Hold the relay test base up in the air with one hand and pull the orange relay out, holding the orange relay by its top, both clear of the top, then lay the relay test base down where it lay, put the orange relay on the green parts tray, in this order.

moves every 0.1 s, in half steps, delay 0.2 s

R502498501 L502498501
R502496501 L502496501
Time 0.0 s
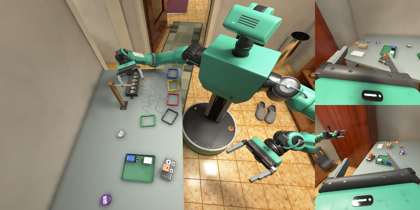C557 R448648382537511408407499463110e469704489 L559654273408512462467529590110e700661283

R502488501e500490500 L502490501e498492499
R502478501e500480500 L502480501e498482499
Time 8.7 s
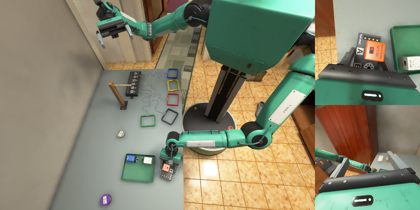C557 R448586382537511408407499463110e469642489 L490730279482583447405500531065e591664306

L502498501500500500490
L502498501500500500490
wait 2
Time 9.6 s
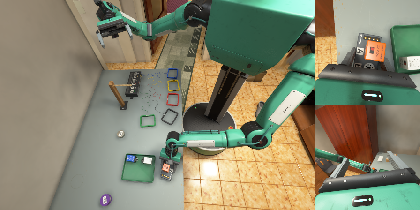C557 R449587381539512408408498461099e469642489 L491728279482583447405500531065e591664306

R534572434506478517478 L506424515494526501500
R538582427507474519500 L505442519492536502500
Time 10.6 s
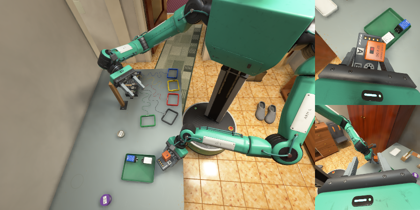C557 R465632343569538438441480422056e458648457 L490707289445574462450507586065e609657287

R533586431507474519500 L504478524491548504500
R535586430508474519500 L506480523491548504500
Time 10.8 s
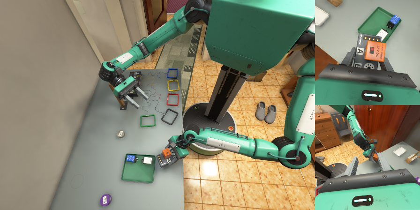C557 R468642335571545447451478416056e458650447 L490705292438572469466511593065e612654283

R534584428507474521500 L506478523490546502500
R535582432507476519500e518510401 L505480521490544502500e508462471
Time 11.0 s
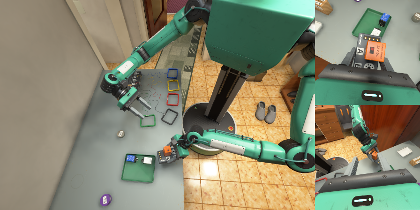C557 R472652327573551456461478410056e458651436 L490703294432570478483514598065e615650280

R539580437506478517500 L505482519492538502500
R542574445506482515500 L505486513494528501500
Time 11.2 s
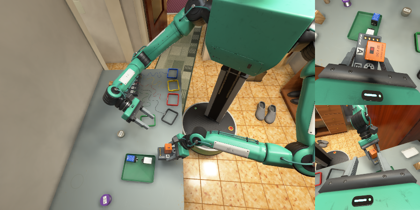C557 R475661319574558464472478407056e460652426 L490701297429569487500518598065e616645276

R542566453503486512500 L504490507496516501500e492466481
R533548467502490508500
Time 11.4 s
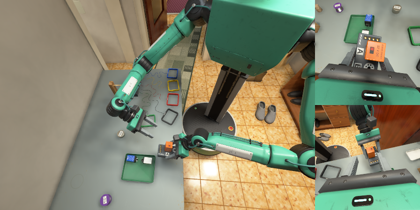C557 R479670312573562471481479404056e462653417 L491700298427569494511520597065e616642274

R522530480501494506500 L501496504500502500500
R510512491
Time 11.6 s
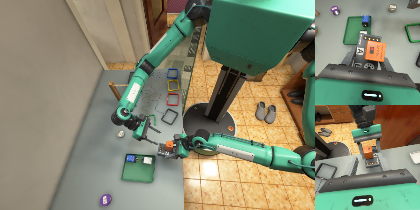C557 R483676308572565475485479403056e464654412 L491700299427568495513521597065e615639273

L502496501
hold
